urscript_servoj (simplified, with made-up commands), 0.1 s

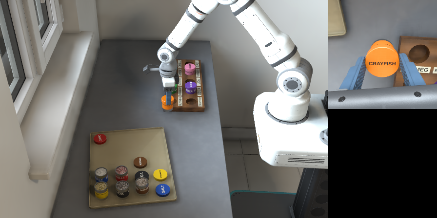R joints 18 38 112 0 30 -29, 528 -150 108, 0 0 -100, 19 -98 0, 52. Torso joints 530. Base. Camera 449 1318 1196, 5 -79 -62, -100 -7 0
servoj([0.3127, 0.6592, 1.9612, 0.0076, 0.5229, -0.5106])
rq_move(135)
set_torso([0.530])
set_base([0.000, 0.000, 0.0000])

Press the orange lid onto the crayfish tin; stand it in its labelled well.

servoj([0.4156, 0.6204, 2.0476, -0.0078, 0.4796, -0.5836])
rq_move(158)
set_base([0.000, 0.000, 0.0001])
